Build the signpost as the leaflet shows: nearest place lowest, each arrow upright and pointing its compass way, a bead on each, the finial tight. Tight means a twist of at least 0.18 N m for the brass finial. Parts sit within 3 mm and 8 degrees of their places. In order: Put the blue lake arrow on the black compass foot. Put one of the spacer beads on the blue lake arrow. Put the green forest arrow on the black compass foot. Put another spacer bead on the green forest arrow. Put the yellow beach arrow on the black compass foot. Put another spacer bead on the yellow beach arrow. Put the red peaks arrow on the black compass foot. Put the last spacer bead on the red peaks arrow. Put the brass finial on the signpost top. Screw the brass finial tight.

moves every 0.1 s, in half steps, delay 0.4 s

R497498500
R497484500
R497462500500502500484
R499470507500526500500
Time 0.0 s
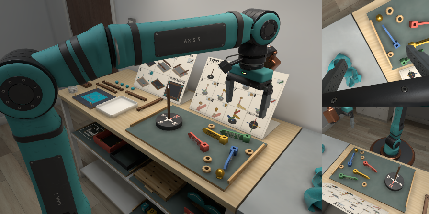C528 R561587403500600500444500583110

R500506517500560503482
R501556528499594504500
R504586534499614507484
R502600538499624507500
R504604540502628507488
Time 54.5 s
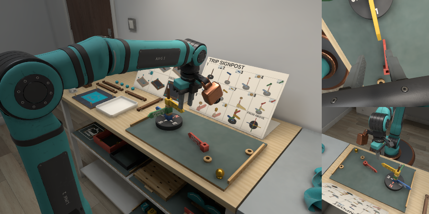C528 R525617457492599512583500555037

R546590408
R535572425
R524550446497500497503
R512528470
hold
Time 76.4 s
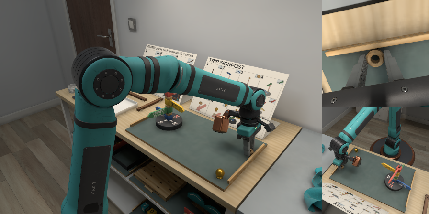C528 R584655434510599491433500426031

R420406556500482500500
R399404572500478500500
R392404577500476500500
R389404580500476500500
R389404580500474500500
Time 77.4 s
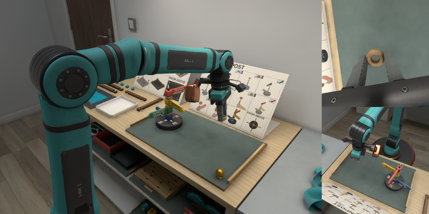C528 R554621456513599493452500412031

R377434587501474501500
R372450591500474500500
R370470591500474500500
R374486590501474501500
R390498578501478501500
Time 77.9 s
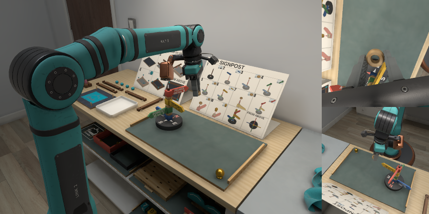C528 R530602474514599496470500405031

R415504560501484501500
R444506538501490501500
R472504518
hold
hold
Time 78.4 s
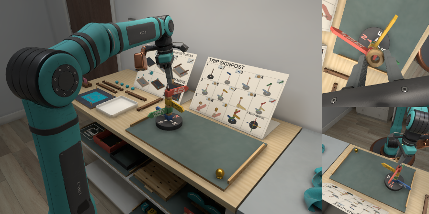C528 R505599492515599498487500401031

hold
R499498499
R500498497
R511500497
R522502494
R525506494
R520510494
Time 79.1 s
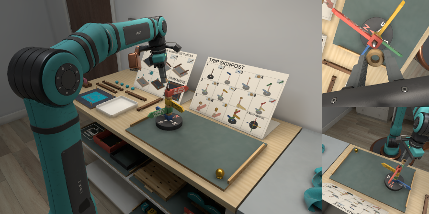C528 R501600494514599499489500401031

R511518494
R506526497
R501528499
R500526497
R498526496
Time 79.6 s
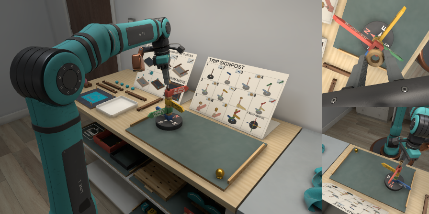C528 R505602494514599499489500401031

R498526496
hold
R500508497
hold
hold
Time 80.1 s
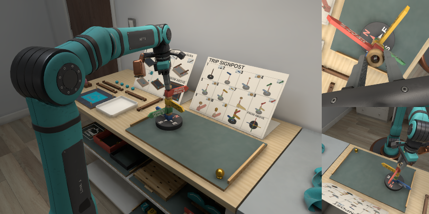C528 R506609494514599499489500401031

hold
R500498497499500501513
hold
hold
hold
R500492497
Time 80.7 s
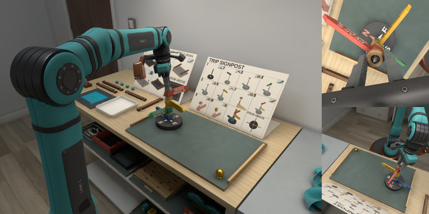C528 R506610494514599499489500401031

R500472497
R503448491
R516434460501500501500
R535434423
R553454382502500504500
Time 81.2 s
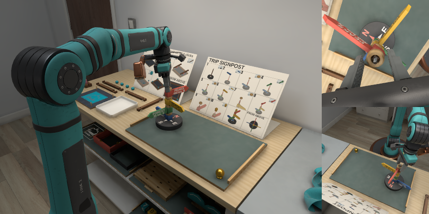C528 R506609494514599498489500401044

R564478362502500504500
R569502351500502506500
R568516350500502506500
R568534352
R565550358499502504500
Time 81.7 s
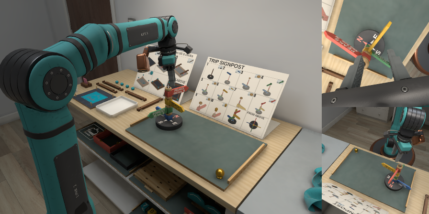C528 R514598477511599499489500401044

R563570364499502504500
R559584371497502506500
R556596377499502504500
R555602381499502504500
R553606382500502506500
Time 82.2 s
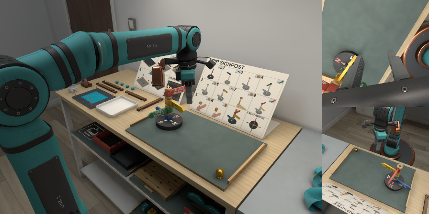C528 R528606446507600500488501401044

R552606384
R551602388499500504500
R547594395499500504500
R539576415
R529558437499502501500
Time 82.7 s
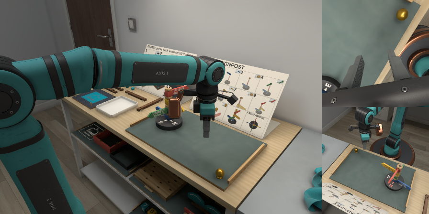C528 R540628420502600500487501401044

R515532464
hold
hold
hold
R499518501
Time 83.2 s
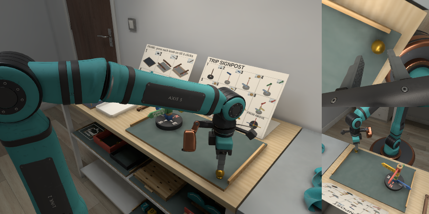C528 R548644403500600501487501401044

R499538501
R499550501
R500546500
R499528499
R499514499
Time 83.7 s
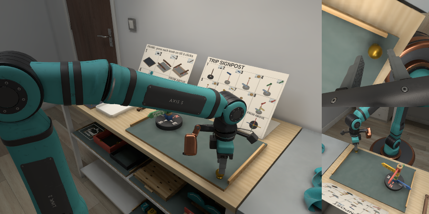C528 R548647403500600500486500401044

hold
R497498500
hold
hold
hold
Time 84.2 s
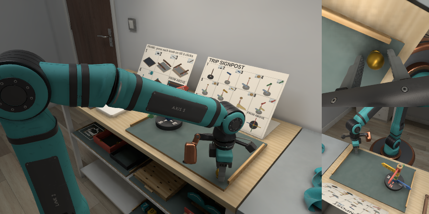C528 R548654403500600500486500401044

R499498499500500500473
hold
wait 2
R499486501
R499464501
R489440520500494500500
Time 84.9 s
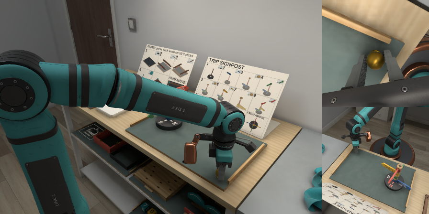C528 R548653403500600500486500401030

R472426550500482500500
R454422586500470500500
R441426609500462500500
R435426621501460501500
R434428625501458501500
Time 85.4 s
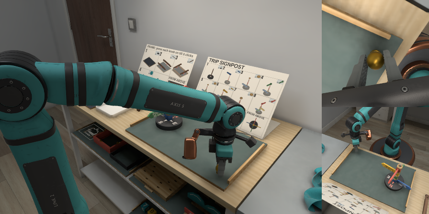C528 R547646406500600500490500401030

R434426625501458501500
R434428625501458501500
R433428626501458501500
R433428626501458501500
R433426626501456501500
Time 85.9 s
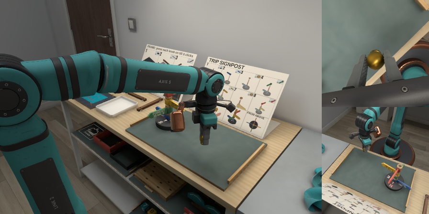C528 R534630431500600499519499402030

R434426625501456501500
R434428625501456501500
R434428625501458501500
R436432623501460501500
R438436618503462500500
